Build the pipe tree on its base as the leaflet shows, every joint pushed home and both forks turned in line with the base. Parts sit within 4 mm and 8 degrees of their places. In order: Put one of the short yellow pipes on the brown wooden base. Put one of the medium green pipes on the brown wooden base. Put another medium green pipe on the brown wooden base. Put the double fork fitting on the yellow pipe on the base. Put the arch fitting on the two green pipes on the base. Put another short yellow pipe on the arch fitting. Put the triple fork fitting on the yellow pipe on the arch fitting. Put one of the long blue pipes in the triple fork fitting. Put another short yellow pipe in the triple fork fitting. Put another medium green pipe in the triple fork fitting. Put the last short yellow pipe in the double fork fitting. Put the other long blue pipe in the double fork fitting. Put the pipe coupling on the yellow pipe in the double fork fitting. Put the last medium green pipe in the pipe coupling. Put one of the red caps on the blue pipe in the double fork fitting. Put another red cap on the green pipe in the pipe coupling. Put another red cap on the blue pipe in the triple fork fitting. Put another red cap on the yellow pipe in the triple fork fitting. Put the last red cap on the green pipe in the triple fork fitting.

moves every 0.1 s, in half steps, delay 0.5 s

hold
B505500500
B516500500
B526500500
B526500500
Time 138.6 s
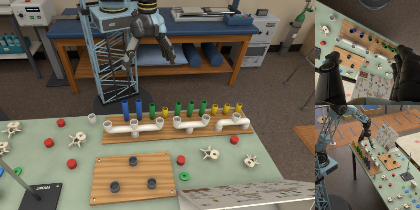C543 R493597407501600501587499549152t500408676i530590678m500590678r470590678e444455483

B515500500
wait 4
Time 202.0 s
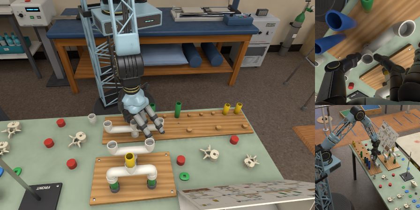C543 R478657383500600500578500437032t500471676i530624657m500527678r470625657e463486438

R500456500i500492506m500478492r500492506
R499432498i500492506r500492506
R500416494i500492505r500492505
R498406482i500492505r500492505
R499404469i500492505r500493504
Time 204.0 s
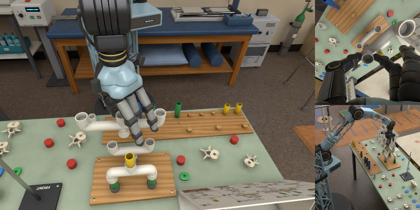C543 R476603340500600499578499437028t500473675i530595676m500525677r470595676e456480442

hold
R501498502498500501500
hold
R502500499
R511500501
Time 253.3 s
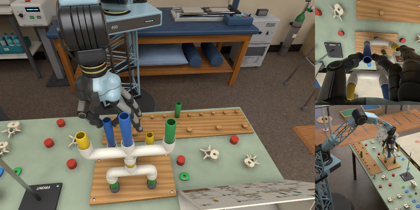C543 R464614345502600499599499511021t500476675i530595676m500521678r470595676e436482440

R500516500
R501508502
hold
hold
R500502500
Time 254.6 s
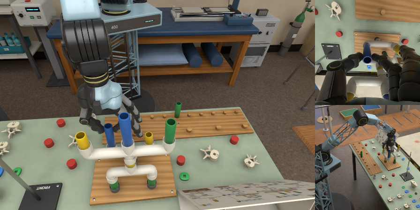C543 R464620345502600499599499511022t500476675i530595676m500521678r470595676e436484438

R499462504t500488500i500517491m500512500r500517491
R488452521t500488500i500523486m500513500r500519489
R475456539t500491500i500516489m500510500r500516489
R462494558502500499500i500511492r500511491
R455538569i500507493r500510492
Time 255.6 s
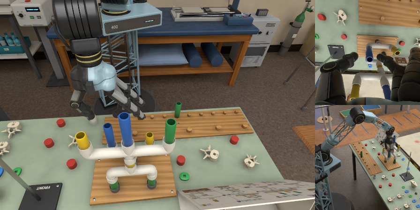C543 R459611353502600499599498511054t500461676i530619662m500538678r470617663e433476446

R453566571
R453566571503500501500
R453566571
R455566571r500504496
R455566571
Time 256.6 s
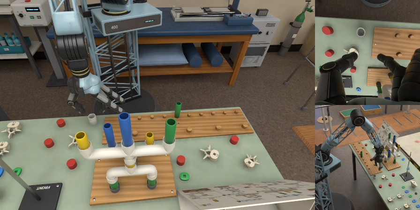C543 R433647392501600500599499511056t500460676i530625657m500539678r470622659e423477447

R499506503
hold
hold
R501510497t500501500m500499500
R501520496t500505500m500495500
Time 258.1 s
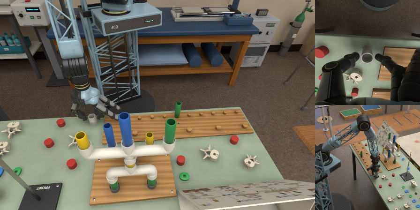C543 R426670403500600500599500511042t500466676i530625657m500531678r470621661e421490435

Rt500505499i500498502m500492498r500502498
Rt500508497i500494505m500486495r500498502
R500496500t500510496i500491508m500484494r500494505
R502478499t500511497i500491507m500484495r500493506
R506458494i500492506r500492506
R524442478i500492506r500494504
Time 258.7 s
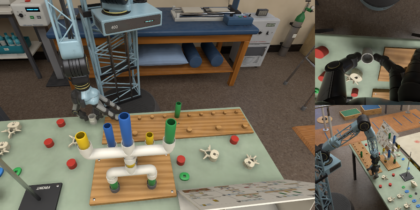C543 R426671403500600500599500511031t500471676i530625657m500526678r470621661e421490435

R545436463i500492505r500495503
R560436450i500492505r500496503
R563438442500500500500i500496503r500495503
R567440441i500495503r500495503
R569442440i500496502r500499501e541484510
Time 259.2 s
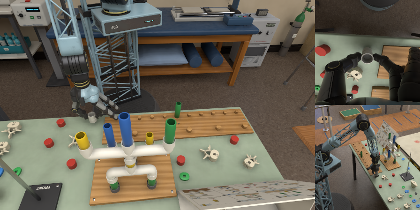C543 R427666402500600500599500511028t500473675i530614666m500524678r470613667e421486438

R569444438i500499500r500498501e540488506
R569444438i500499500e533492504
R569442438i500497501r500499500e530494503
R569442440498500501500r500499500e530496501
R569444440i500495502r500498501e530500497
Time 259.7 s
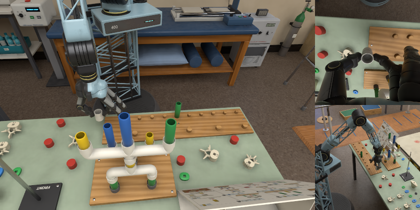C543 R442649389500600500599500511028t500473676i530606672m500524678r470605672e428478444

R569446438i500495502r500496502
R569446438
R571446440
R571448438r500497501
R571454438
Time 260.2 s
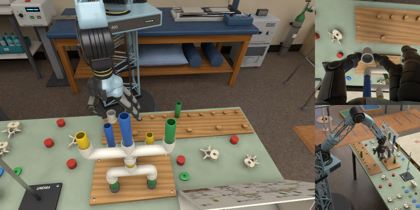C543 R461633372500600500599500511028t500473676i530600674m500524678r470603673e438476445

R567468441
R561484447r500497501
R541506464
R519522481
R505518494
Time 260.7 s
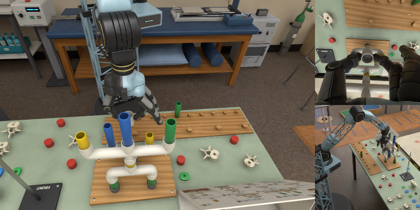C543 R480618356500600500599500511028t500473676i530595676m500524678r470599675e447479442

hold
R498500501497500499500
hold
hold
R506502511
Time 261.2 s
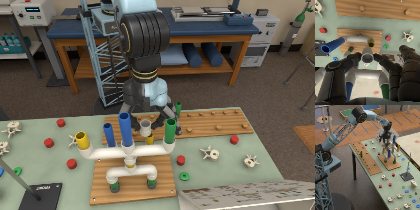C543 R494616344500600500599500511028t500473676i530595676m500524678r470595676e454487436

R513506521501500497500
R514514523
R510522518
R507524510
R503520503
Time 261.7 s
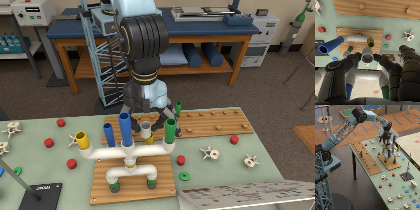C543 R493617344500600499599500511028t500473676i530595676m500524678r470595676e454487436

R500518500
R500518500
R500518500
R500518500
R500518500
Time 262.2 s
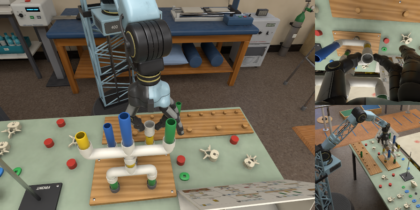C543 R496621349501600499599499511028t500473676i530595676m500524678r470595676e455487436

R500516500
R500510500
hold
hold
R498498501t500507498m500487496
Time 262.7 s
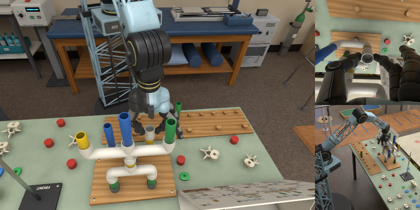C543 R496626349501600499599499511028t500473676i530595676m500524678r470595676e455489434

Rt500502499m500496499
R500498500t500499500m500501500
R500498500
R500498500t500499500m500501500
R500494500t500499500
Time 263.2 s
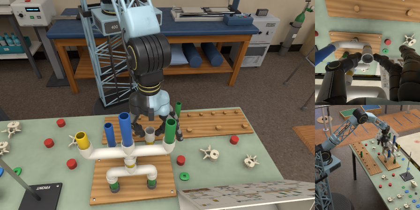C543 R496629349501600499599499511028t500473676i530595676m500524678r470595676e455490433

R500480500t500497500m500502500
R502462506t500493500i500510495m500507500r500510495
R512452525t500491500i500519489m500509500r500519489
R525456551t500493500i500520488r500520488
R538484574i500518488r500519487
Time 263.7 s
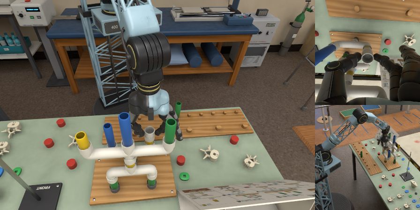C543 R496628349501600499599499511032t500471676i530595676m500527678r470595676e455490434

R545514589t500499500i500512492r500513491
R546534592i500508493r500508494
R544540591i500504496r500504497
R543542589i500503497r500501499
R543544589503500501500r500503497
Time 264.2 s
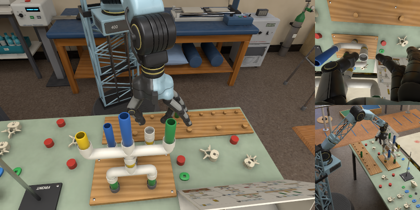C543 R500618356502600499599498511049t500463676i530613666m500535678r470613666e455483440

R543544589i500505496r500502498
R543546589i500505496r500503498
R543548589r500503497
R542548587i500501499r500502498
R539548578i500501499
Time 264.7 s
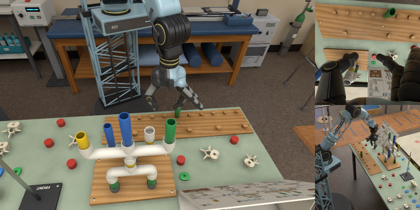C543 R511627379501600499599499511050t500462676i530620661m500536678r470623659e463476448

R533546565
R520540544
R512530524
R504518511
R501506504
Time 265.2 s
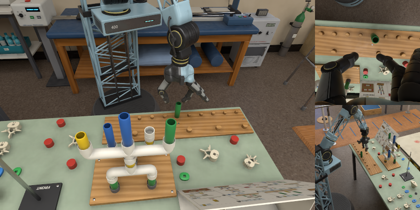C543 R523641405500600500599500511050t500462676i530623658m500536678r470625657e476476452

hold
hold
hold
hold
R501508497t500503500m500496500
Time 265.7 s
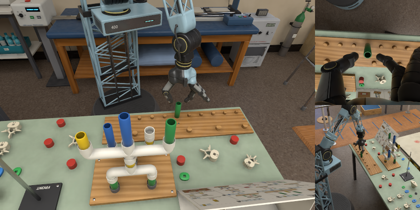C543 R527650414500600500599500511050t500462676i530623658m500536678r470625657e485479452

R503520495t500505500m500494500
R501528497
R500528500t500505500m500494500
R500522500t500505500m500494500
R500516500t500505500m500494500
R500510500t500505500m500494500
Rt500505500m500494500
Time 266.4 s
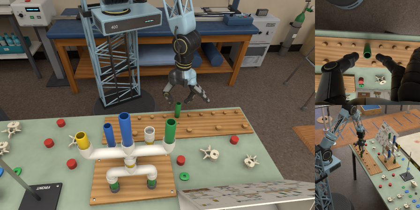C543 R528652413500600500599500511045t500464676i530623658m500533678r470625657e485481451

Rt500505500m500494500
Rt500505500m500494500
Rt500501500m500497499
Rt500505498i500499501m500491496r500496504
Rt500508497i500495504m500485494r500493506
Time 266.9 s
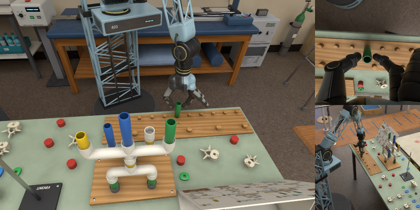C543 R528657413500600500599500511030t500471676i530623658m500524678r470625657e488485448

Rt500510496i500491507m500484493r500493506
R500496500t500511496i500491507m500484494r500492506
R500476500i500492506r500492506
R500452500t500510497i500492505r500492506
R497428497500498500500i500492505r500492505
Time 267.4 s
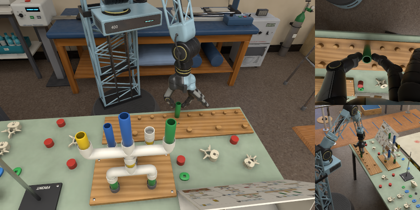C543 R528657413500600500599500511023t500474676i530623659m500520678r470624658e488485448

R493410492501496502500i500492505r500492505
R486402477501494502500i500492505r500492505
R480404462500492500500i500493504r500492505
R472412444500490500500
R468422431501490502500
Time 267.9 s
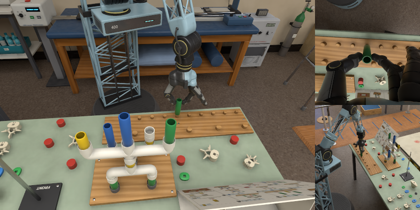C543 R528650413500600500599500511021t500475675i530609669m500520678r470612667e486481451

R463432422501490502500i500497501
R459442417501488502500
R455450411500488500500
R455456409500490500500i500497501
R455460409501490502500
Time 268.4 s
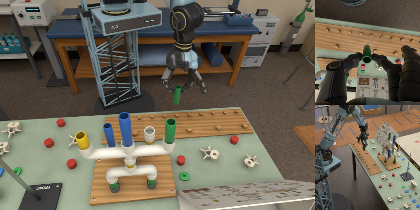C543 R523625403500600499598500519021t500475675i530600674m500520678r470601674e472469459

R455460409501490502500
R454462408500490500500
R454464408498492501500
R458470415498496501500
R466480425
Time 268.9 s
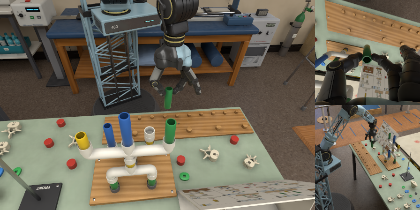C543 R511610380500600499596500529021t500475675i530596676m500520678r470600675e460469456

R472496446
R483508467
R494508487
hold
hold
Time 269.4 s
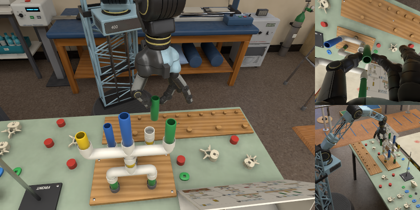C543 R500601355500600500593501536021t500475675i530595676m500520678r470600675e453475447

hold
R500510500500498500500
R500520500499498498500
R500522500
R500518500
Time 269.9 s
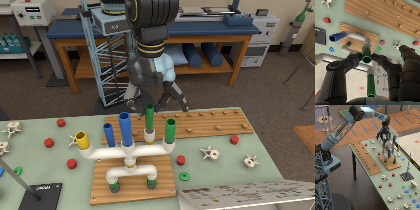C543 R496602349499600499593501536021t500475675i530595676m500520678r470600675e452479442

R500518500
R500520500
R500520500
R500518500
R500516500
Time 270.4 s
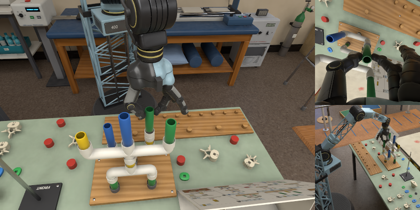C543 R496605349500600499593500537021t500475675i530595676m500520678r470600675e452480441

R500514500
R501508502
hold
hold
hold
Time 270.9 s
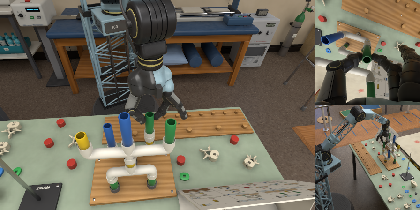C543 R497611349500600499593500537021t500475675i530595676m500520678r470600675e452482440

R499498498502500499500t500508497m500488496
R500496500t500503499m500496499
Rt500499500m500501500
hold
R500498500t500499500
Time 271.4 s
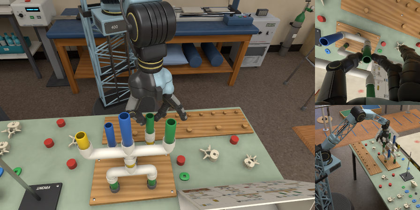C543 R497612349500600499593500537021t500475675i530595676m500520678r470600675e452483439

R500496500t500499500m500500499
R500478500t500497500m500502500
R503458501t500492500i500510495m500509500r500508495
R517438501500494500500t500489500i500519489m500512500r500514491
R539430504500488500500t500488500i500520488m500513500r500515490
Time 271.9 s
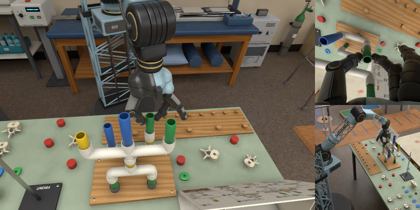C543 R497611349501600500593500537025t500474675i530595676m500522678r470600675e452483439

R571448507500480500500t500490500i500519487m500510500r500515489
R593480510500474500500t500495500i500513491r500512490
R592528506501470502500i500509493r500509493
R575566506501468502500r500506496
R552592505500468500500
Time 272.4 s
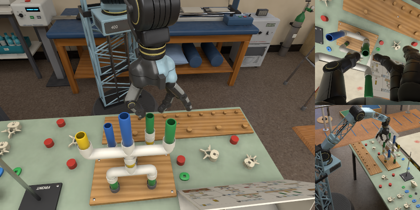C543 R499601349501600500592499540042t500466676i530607670m500530678r470609669e452480442

R535602504499466498500i500501499
R524606503499464498500
R518610503500466500500r500501499
R511610503498468501500
R509608501497468499500
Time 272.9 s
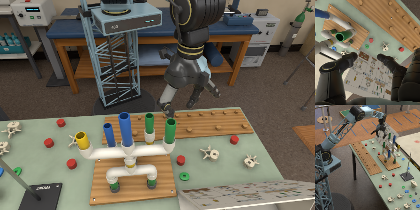C543 R521606351500600500578500562056t500459676i530624658m500538678r470625657e461485439

R506608500499472498500
R504608499500476500500r500502498
R502600499498484501500
R502588499497492499500
R500566500
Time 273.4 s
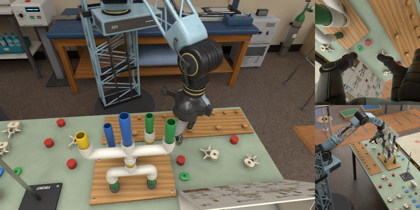C543 R526635352500600500555500584056t500459676i530624657m500538678r470623658e465500428

R498544501
R501520502
hold
hold
hold
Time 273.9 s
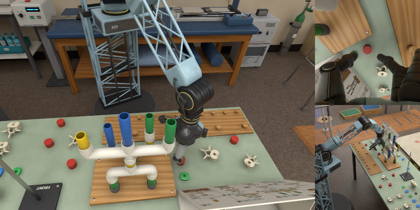C543 R527662352500600500540500592056t500459676i530624657m500538678r470623659e468518420

hold
R499510498t500501500m500498500r500502498
R501520497t500505500m500495500
R502528499
R502528499t500505500m500495500
R500526500t500505500m500495500
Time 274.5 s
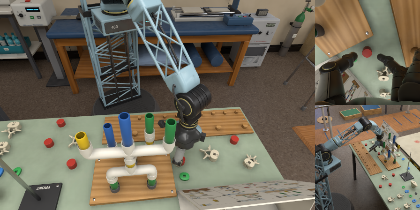C543 R527666352500600500540500591056t500459676i530624657m500538678r470623659e469521418

R500520500t500505500m500495500
Rt500505500m500495500
Rt500505500m500495500
Rt500505500m500495500
Rt500505500m500495500
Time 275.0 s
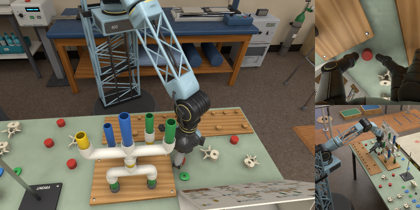C543 R527672352500600500540500591046t500464676i530624657m500533678r470622660e470525417

R500500500t500504500m500495500
Rt500502500m500496499
Rt500505498i500495504m500490496r500499500
Rt500509497i500493506m500485494r500495504
R500496500t500510496i500493506m500485494r500492506
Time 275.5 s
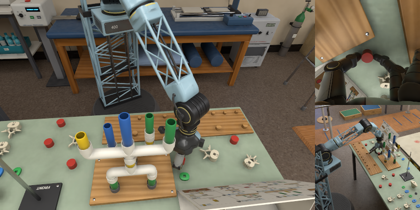C543 R527674352500600500540500591032t500470676i530624657m500526678r470622660e470527416

R500476500t500511497i500492506m500485495r500494505
R500452500i500492506r500496503
R498424501i500492506r500498501
R498406501500502500500i500492505
R497392499500504500500i500492505r500498501
R496388499501506502500i500492505r500496503
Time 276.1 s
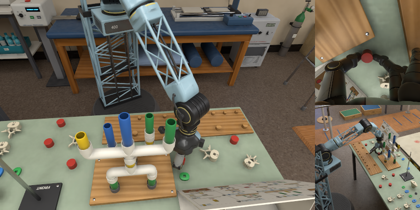C543 R527674352500600500541500591028t500472676i530619662m500524677r470614666e470527417

R491388499503508501500i500492505r500494503
R489390499502508499500r500496502
R485390499502510499500i500497501r500499500
R483390499501510502500i500499500r500497501
R476390497501510502500
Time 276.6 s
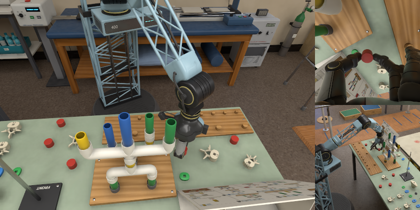C543 R527653352501600499542501591028t500472676i530607670m500524677r470608670e467512422

R470392497503510501500i500497501r500495503
R459396496502510499500r500495502
R448404494500508500500
R429422493501508502500i500498501
R413444490503510501500r500498501
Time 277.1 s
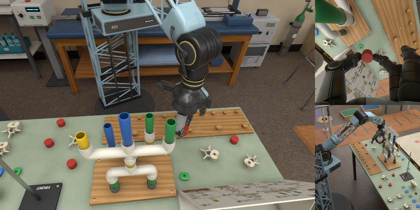C543 R524623352500600499549501587028t500472676i530599675m500524677r470603673e462495431

R400480488502508499500
R391508488502508499500
R391526488501508502500
R396530489501506502500
R405534490
